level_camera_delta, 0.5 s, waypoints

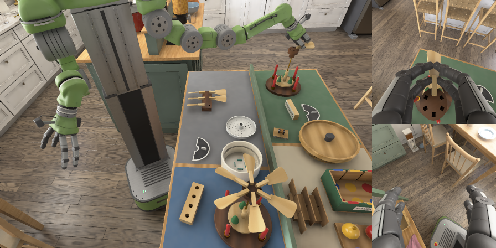R -490 563 436, -38 79 -49, -79 0 61, 126, tips 18 -74 147, 18 74 147, -18 74 147, -18 -74 147. L 607 562 1118, 68 72 15, 21 0 -98, 0, tips 18 5 146, 18 -8 146, -18 -10 147, -18 12 147. Base. Camera 839, -5 71 70, 100 8 0

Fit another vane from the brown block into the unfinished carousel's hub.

R500500500m500500500 L500499501500500500518t500511501i500492501m500495500r500503500 B500500500
